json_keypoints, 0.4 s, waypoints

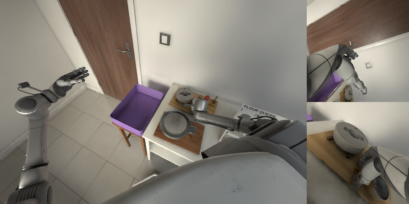R 497 -543 12, 0 0 -100, 74 -68 0, 21, tips 15 25 122, 17 77 123, 6 47 80, -11 43 71. L 676 95 445, 0 -99 17, -96 5 29, 104, tips 9 10 133, 25 -112 135, 7 -113 135, -11 -113 131. Camera 124 -32 814, 56 -25 -79, -41 -91 0
{"right": {"points": [496.6, -543.3, 131.8, 481.7, -529.2, 11.8, 511.7, -556.8, 11.8], "thumb": [15.4, 24.6, 122.1], "index": [17.2, 76.6, 123.3], "middle": [6.3, 46.7, 80.2], "ring": [-11.1, 43.4, 71.1]}, "left": {"points": [676.2, 213.3, 424.4, 616.5, 98.4, 462.8, 734.9, 91.7, 427.4], "thumb": [8.8, 9.9, 133.1], "index": [24.9, -112.5, 134.8], "middle": [6.5, -112.5, 135.3], "ring": [-11.3, -113.2, 131.3]}}

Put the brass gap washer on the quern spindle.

{"right": {"points": [496.1, -542.4, 130.5, 482.8, -529.7, 10.5, 509.6, -554.4, 10.5], "thumb": [15.9, 28.6, 122.1], "index": [17.6, 73.1, 123.2], "middle": [6.2, 46.7, 80.2]}, "left": {"points": [676.0, 213.2, 424.6, 616.3, 98.4, 462.9, 734.6, 91.7, 427.5]}}
